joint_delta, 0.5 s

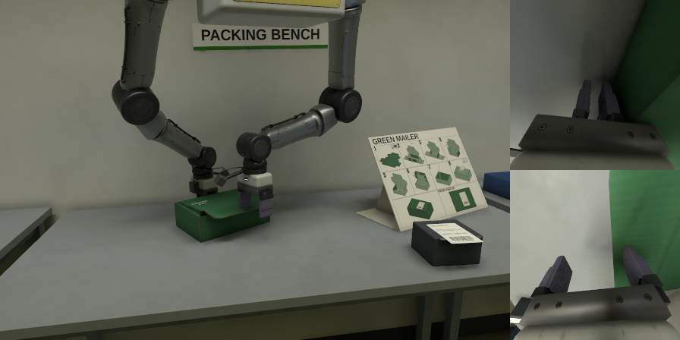R joints 12 14 -100 94 10 -78 -4, 75 18 904, 0 0 -100, 98 21 0, 84. L joints 26 13 -81 60 34 -57 -18, 358 79 834, 0 0 -100, -98 -22 0, 16. Torso joints 678. Base. Camera -803 417 1245, 88 -40 -24, -42 -91 -3

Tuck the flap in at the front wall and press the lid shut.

R469511482515464492524500 L500500500499500500500500 B500500500
